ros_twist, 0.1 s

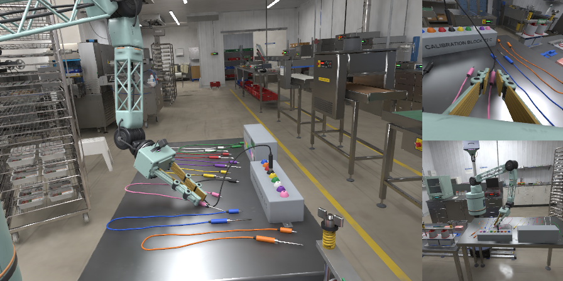R 376 -532 31, -50 -70 -50, -82 58 0, 23. Base. Camera -520 -578 473, 96 -1 -27, -3 -100 -6

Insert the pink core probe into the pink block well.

twist: {linear: {x: -0.009, y: -0.013, z: -0.010}, angular: {x: 0.00, y: 0.00, z: 0.00}}
gripper: {position: 0.023}
cmd_vel: {linear: {x: 0.000, y: 0.000}, angular: {z: 0.00}}
